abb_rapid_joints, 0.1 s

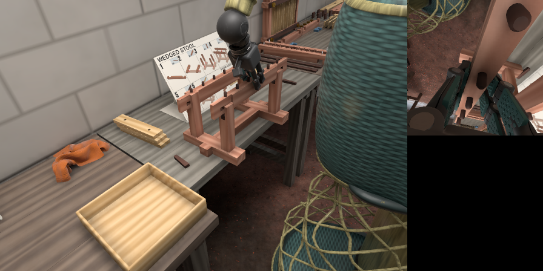R joints 155 5 38 136 -39 -61 -2, 407 -103 1033, -16 -45 -88, 94 -34 1, 26. Torso joints 619. Base. Camera 199 738 1438, 37 -72 -59, -92 -38 -10
MoveAbsJ [155.5,5.1,37.9,136.5,-39.3,-60.5,-1.7], vmax, fine, tool0;
g_MoveTo 25.7;
Set_torso [619.4];
Set_base [0.0,0.0,0.0];

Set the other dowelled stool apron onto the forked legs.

MoveAbsJ [154.1,3.8,37.1,136.8,-40.4,-58.2,-0.8], vmax, fine, tool0;
g_MoveTo 0.3;
Set_base [0.1,0.0,0.0];
